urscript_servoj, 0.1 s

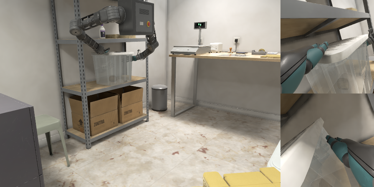R joints 6 37 16 50 113 -66 -21, 505 -513 834, 28 90 -34, 94 -32 -7, 30, tips 56 104 75, 27 143 97, 4 154 102, -18 145 98. L joints 77 23 -119 102 145 26 -45, 452 -130 903, 9 -58 -81, -64 59 -49, 30, tips 56 -104 74, 27 -143 97, 4 -153 101, -17 -146 96. Torso joints 401. Base. Camera -1101 1616 1101, 53 -81 -24, -84 -55 -2
servoj([0.1029, 0.6496, 0.2817, 0.8673, 1.9719, -1.1436, -0.3643]) # right
rq_move(176) # right
set_thumb([0.056, 0.104, 0.075]) # right
set_index([0.027, 0.143, 0.097]) # right
set_middle([0.004, 0.154, 0.102]) # right
set_ring([-0.018, 0.145, 0.098]) # right
servoj([1.3363, 0.4050, -2.0725, 1.7755, 2.5232, 0.4521, -0.7781]) # left
rq_move(176) # left
set_thumb([0.056, -0.104, 0.074]) # left
set_index([0.027, -0.143, 0.097]) # left
set_middle([0.004, -0.153, 0.101]) # left
set_ring([-0.017, -0.146, 0.096]) # left
set_torso([0.401])
set_base([0.000, 0.000, 0.0000])

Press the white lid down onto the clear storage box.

rq_move(175) # right
set_thumb([0.056, 0.104, 0.074]) # right
set_index([0.027, 0.144, 0.097]) # right
servoj([1.3188, 0.4046, -2.0678, 1.7603, 2.5049, 0.4453, -0.7715]) # left
rq_move(177) # left
set_index([0.027, -0.143, 0.096]) # left
set_middle([0.003, -0.154, 0.101]) # left
set_ring([-0.018, -0.145, 0.097]) # left
set_base([0.000, 0.000, -0.0005])
